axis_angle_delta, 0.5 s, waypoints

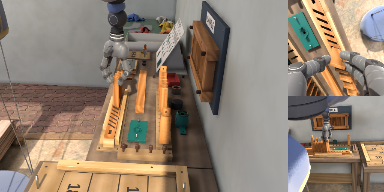R 739 -140 171, -3 3 -100, -89 45 4, 23, tips 0 -23 176, 15 17 175, -15 28 179. Base. Camera 909 -1468 698, -3 91 -41, 100 5 4

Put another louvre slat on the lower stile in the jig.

position: 0.0 0.0 -2.0; rotation: 0.27 0.03 -0.96 0.5; gripper: 0.9; thumb: 0.0 0.9 -0.3; index: 0.0 0.0 0.0; middle: 0.0 -1.3 -0.4
base: 0.0 0.0 0.0
